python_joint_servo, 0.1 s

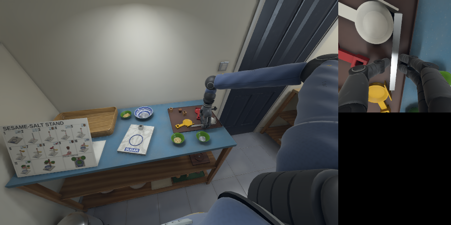R joints 111 67 -130 106 -70 5 -41, 636 -541 28, -7 1 -100, -98 20 7, 22, tips 0 -23 176, 15 22 178, -15 21 178. Torso joints 727. Base. Head -22 40. Camera 134 -41 703, 71 -28 -64, -37 -93 0
arm.servo_j([1.932, 1.161, -2.266, 1.857, -1.230, 0.080, -0.722])
arm.gripper.move(0.022)
arm.move_thumb(0.000, -0.023, 0.176)
arm.move_index(0.015, 0.022, 0.178)
arm.move_middle(-0.015, 0.021, 0.178)
torso.move(0.727)
base.move(0.000, 0.000, 0.000)
head.move(-0.377, 0.695)

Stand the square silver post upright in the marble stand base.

arm.servo_j([1.931, 1.181, -2.264, 1.882, -1.210, 0.041, -0.716])
arm.gripper.move(0.023)
arm.move_thumb(0.000, -0.024, 0.177)
